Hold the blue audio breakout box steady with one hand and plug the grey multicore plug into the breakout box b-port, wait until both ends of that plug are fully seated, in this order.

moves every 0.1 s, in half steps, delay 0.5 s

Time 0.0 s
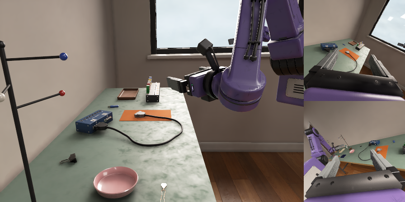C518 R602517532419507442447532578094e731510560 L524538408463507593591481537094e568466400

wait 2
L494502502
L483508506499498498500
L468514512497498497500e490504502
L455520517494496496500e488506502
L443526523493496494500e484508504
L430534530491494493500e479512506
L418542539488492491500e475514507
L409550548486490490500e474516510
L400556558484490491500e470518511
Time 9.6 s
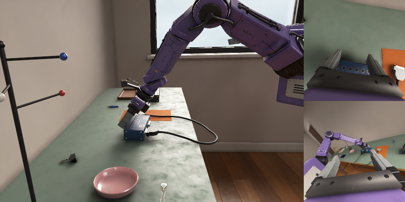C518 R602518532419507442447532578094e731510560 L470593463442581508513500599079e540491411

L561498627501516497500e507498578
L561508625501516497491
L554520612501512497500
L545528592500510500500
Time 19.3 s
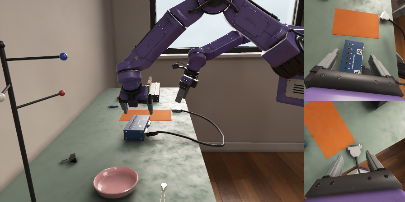C518 R532590519469594514541500591066e627512526 L484584465509582557599500485092e543486421

hold
hold
hold
hold
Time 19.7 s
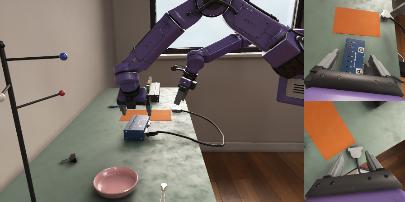C518 R531591519469594514542500591065e627513526 L484585464509582557599500485092e542486421

hold
R501508502 L502508499
R501518504500502500491e500516506 L501516497500498500500
R500532504501504502500e500530511 L503532497
R500542506501506502500e495538508 L501540497500498500500
R498546505e498540505 L501546497500498500500
R500544504501504502500e495538504 L501544497
R501534502e500530506 L501536497
R501524502e497524503 L502524499
R500514500e501514502
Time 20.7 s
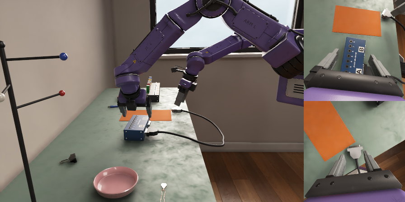C518 R531595520468594515543500590056e626517527 L484588464509582557599500485092e541488421

R500506500
L500502500
hold
R500500500500500500460 L500500500500500500460
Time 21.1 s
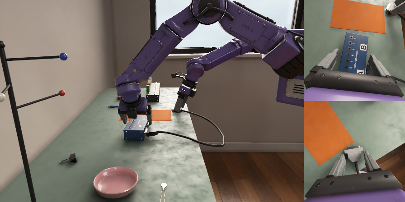C518 R531602520468593516545500589056e626522528 L484595463508582557599500486092e539492421

R500500500500500500460 L500500500500500500460
R502500499500500500460 L500498500500500500460
R502500499500500500490 L500498500500500500490
R500500500500500500490 L500498500500500500490
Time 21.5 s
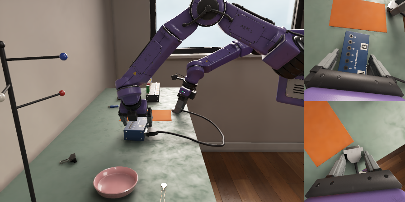C518 R531603520468593516545500589056e626523528 L484596463508582557599500486092e539492421

R500500500500500500490 L500498500500500500490
hold
hold
hold
hold
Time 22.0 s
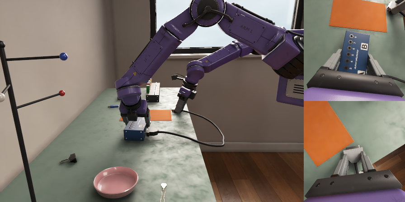C518 R531603520468593516545500589039e626523528 L484596463508582557599500486075e539492421

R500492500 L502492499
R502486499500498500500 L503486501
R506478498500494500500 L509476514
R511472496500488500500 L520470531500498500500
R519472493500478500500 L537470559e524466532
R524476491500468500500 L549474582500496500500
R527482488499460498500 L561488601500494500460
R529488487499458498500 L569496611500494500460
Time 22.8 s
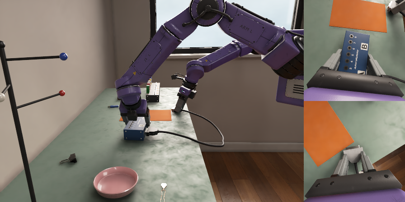C518 R531601520468593516544500590039e626522529 L484595464508582557599500486075e539491421

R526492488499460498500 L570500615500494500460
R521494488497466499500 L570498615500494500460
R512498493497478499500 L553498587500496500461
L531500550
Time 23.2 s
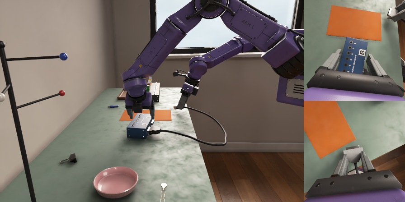C518 R535597519466593511529500596039e629517534 L491591476507582557599500488079e543486427

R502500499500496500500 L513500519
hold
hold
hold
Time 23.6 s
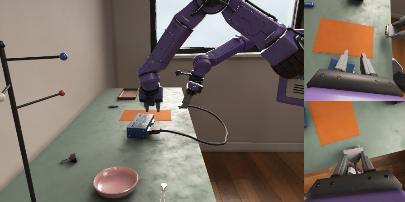C518 R538596517465594503509500600039e633516539 L502591494505582557600500492007e548483435

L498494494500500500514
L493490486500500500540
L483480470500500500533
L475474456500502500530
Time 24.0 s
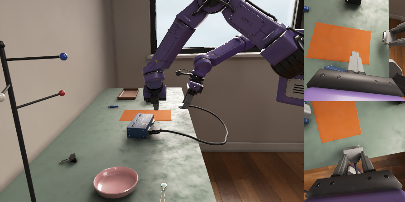C518 R538596517465594503508500600039e633516539 L503591496505582557600500492000e548483436

L465470440500506500500
L458474426500512500519
L450482416500516500500
L445490409500518500504
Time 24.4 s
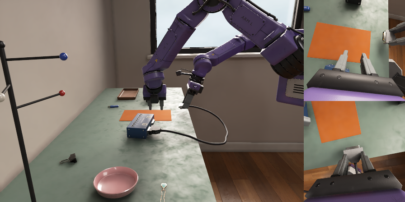C518 R538597517465594502508500600039e633516539 L502590494505582557600500492045e548482435

L451496414500516500500
L461498423500512500500
L477500443
L487500464498504501500
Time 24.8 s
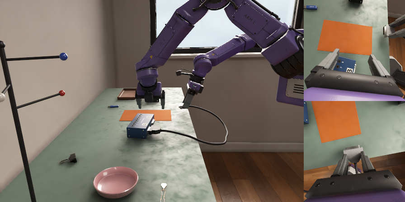C518 R538596517465594502508500600039e633516539 L496585483508582557599500487089e547481429

L495500481
L497500492
L499500498500500500500
L500500500
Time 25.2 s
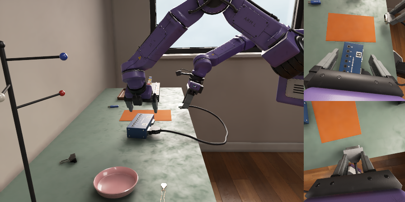C518 R538596517465594503508500600039e633516539 L489585470512582556598500479094e544485422

hold
hold
hold
hold
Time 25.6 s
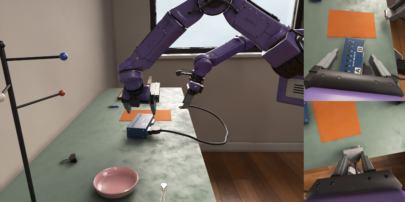C518 R538596517465594503508500600039e633516539 L488585468512582556598500478094e544485422

hold
L500508500
L500516500
L500530500500498500500
L498540501
L498546501e484526510
L500544500500498500500
L501534502
L501524502
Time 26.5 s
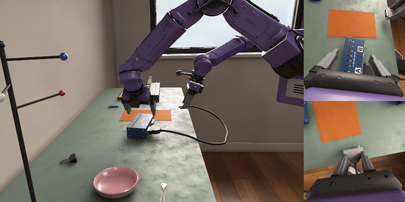C518 R538596517465594503508500600039e633516539 L488586468512582556598500478094e543486422

hold
hold
hold
L500500500500500500460
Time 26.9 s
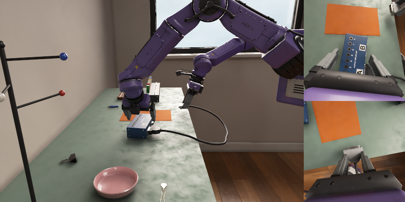C518 R538596517465594503508500600039e633516539 L488594468512582556598500480094e540491423

L500500500500500500460
L500500500500500500460
L502500499500500500490
L502500499500500500490
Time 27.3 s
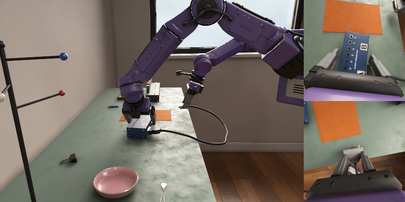C518 R538596517465594503508500600039e633516539 L488596468512582556598500480094e539492423

L502500499500500500490
hold
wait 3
L500498500
L500494500
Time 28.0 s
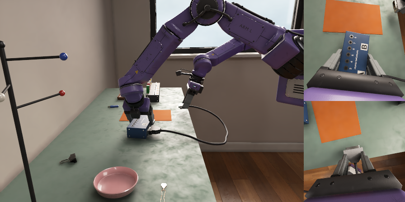C518 R538597517465594503508500600039e633516539 L488596468512582556598500480075e539492423

L500488500
L500482500
L500480500
L502482499
L502486499
L502490499
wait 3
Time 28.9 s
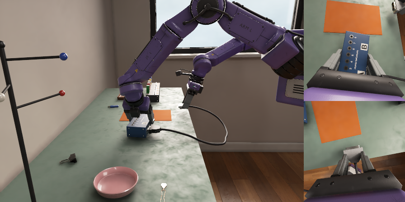C518 R538597517465594503508500600039e633516539 L488594468512582556598500480075e540490423

hold
L502494499
L503494501
hold
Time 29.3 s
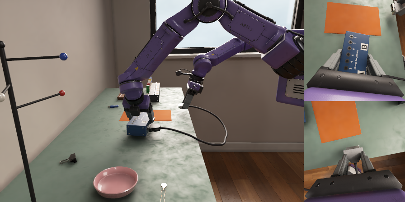C518 R538597517465594503508500600039e633516539 L488593468512582556598500480075e540490423

hold
L506494504
L510496511
R502500499 L519496527500498500500
L527496545500496500500
R502500499500498500500 L536494563500494500500
R503500501 L545494577500492500500
R502500499497498499500 L551494586500492500500
L554494589500490500500
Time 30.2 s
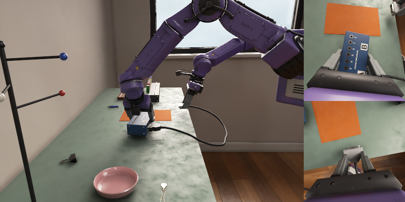C518 R538597517465594503508500600039e633516539 L489593469512582556598500480075e541489424

R502500499 L556494588500490500500
R503502501 L556494588500490500500
R504502499500498500500 L554496589499492498500e525490550
R502502499 L553496587499492498500e523494551
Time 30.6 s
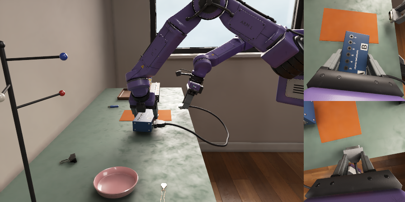C518 R538597517465594502507500600039e633516539 L494593480509582556599500484075e544486429

R497502499 L548500578501492497500e522498547
R492502501 L542502568502494499500e516500537
R485504499 L530506547
R478504499 L520508531500498500500
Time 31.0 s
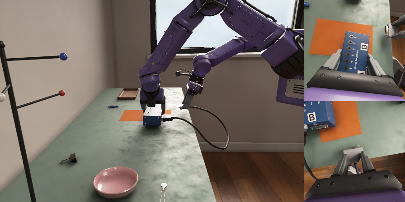C518 R538597517466594501507501600039e633517539 L503593495506582557599501489075e547484436

R477504500 L510508516500498500500
R481504501 L505508507
hold
hold
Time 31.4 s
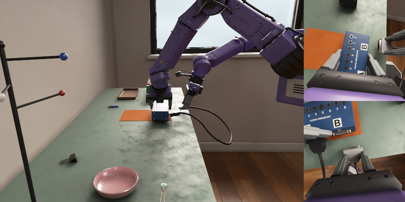C518 R538598517466594501506501600039e632518539 L510594508504582557600500493075e550484443

R500498500
hold
hold
hold
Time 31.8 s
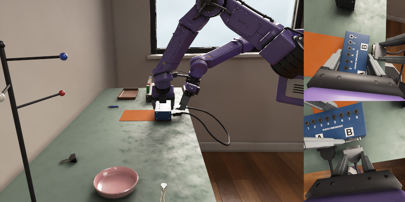C518 R534599517466594501506501600039e630521536 L512595511503582557600500494075e550485444

hold
hold
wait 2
R498498501497500499500
R496500501
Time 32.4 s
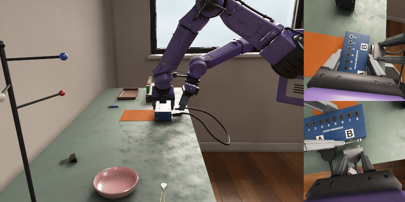C518 R534599517466594501506501600039e630521536 L512595511503582557600500494075e550485444

R492500503
R491500503497500499500
R490498502 L502500499
R490498502
R489498500 L504502499
R489498500501500502500 L506502500499502498500
R488498502 L510502498
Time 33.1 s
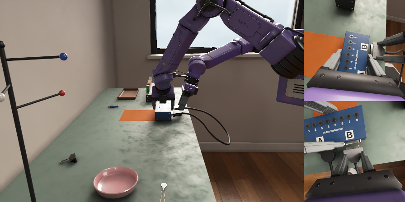C518 R533599517466594500506502600039e629522535 L512595511503582557600500494075e550485444

R488498502501500504500 L512504498500504496500
R485498501 L516504498500506494500
R482498502500502506500 L519504499500508494500
R480498503 L523504498500510494500
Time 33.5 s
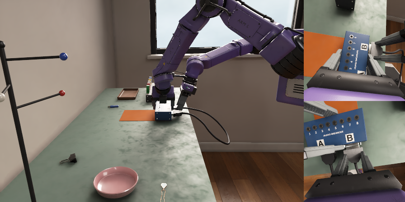C518 R531599517467594499506503600039e628523533 L512595511503582557600500494075e550485444

R477498502 L525504497499512492500
R475496503501500508500 L529504498
R474496503500500511500 L532506499498514490500
R472496504 L533506498
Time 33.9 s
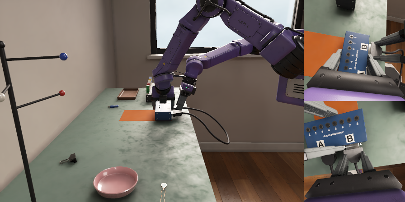C518 R531599517467595499506503600039e628524532 L512595511503582557600500495075e549485444

R474496503 L534508500498514490500
L533512503498514490500
R475496503 L533510503
hold
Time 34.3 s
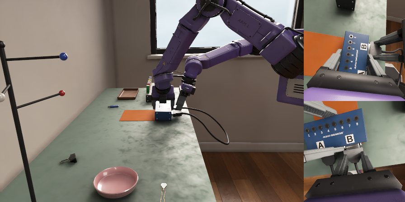C518 R530599517467595500506502600039e627524531 L512595510503582557600500495076e550485444

hold
hold
R475494503500502511500
hold
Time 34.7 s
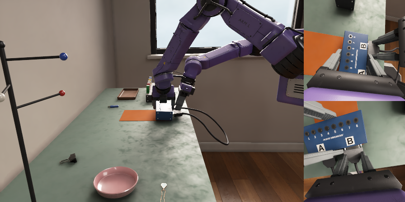C518 R529599517467594500506502600039e627525530 L512595510504582557600500494076e550485443

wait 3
R475494503500500511500
R477494502 L529512504
R478494504499498509500
R480496503499496509500 L527512503499512492500
R480496503499494509500 L525512504499510492500
R482496504499494509500
R482496504498494507500 L523512504
L523512504498510494500
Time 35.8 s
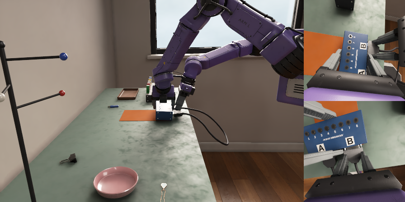C518 R529599517467594500505502600039e627525531 L512595510504582557600500494076e550485443

hold
R484496502
R484496502498498507500
hold
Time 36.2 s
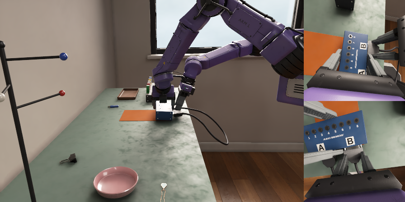C518 R529599518467594499503502600039e627525531 L512595510504582557600499494076e550485443

hold
hold
hold
hold
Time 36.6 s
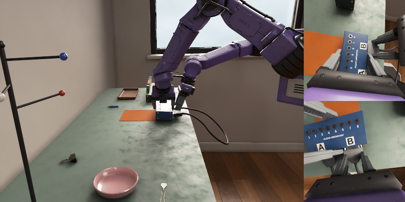C518 R529599518467594499502502600039e627525531 L512595510504582557600500494076e550485444

hold
R484496504498496507500
R484496504498494507500
R484496504498492507500
L523512504500510494500
R484496504498492507500
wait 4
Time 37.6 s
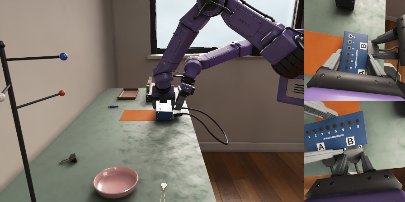C518 R529599518467594498500502600039e627525531 L512595510504582557600499495076e550485444

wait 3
R485496501500496506500 L521510505
L518508504500512494500
R487494500500498504500 L517506505502510493500
R489494500499498503500 L514504503502508493500
R491494499501500502500 L511502502504508492500
R493494498501500502500 L510500503504506494500
R495494498501502502500 L509500501504506494500
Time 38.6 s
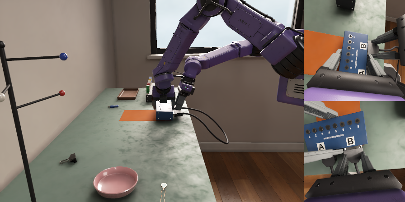C518 R529599518467594498499502600039e627526531 L512595510503582558600499495076e550485443

L509498501505504496500
R495496498
R495496498499500503500
hold
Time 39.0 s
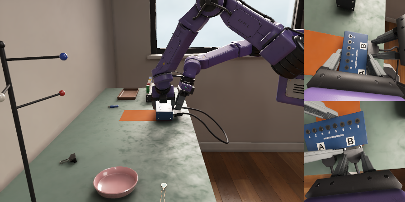C518 R529599518468595498499502600039e627525530 L512595510505581558600497495076e549485442

hold
hold
hold
hold
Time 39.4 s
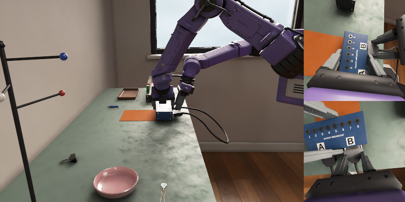C518 R529599518468595499500501600039e627525530 L512595510506580560600496495076e548485441

hold
R497498499 L507498502
L506498500499502498500
R500498500500500500500 L504498500500500500500
R503498501
R506498500 L504496500
hold
R506498500 L502496499
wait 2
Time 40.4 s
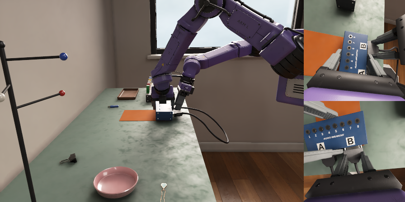C518 R529599518468595498500502600039e627525530 L512595510506580560600496495076e548485441

hold
hold
hold
hold
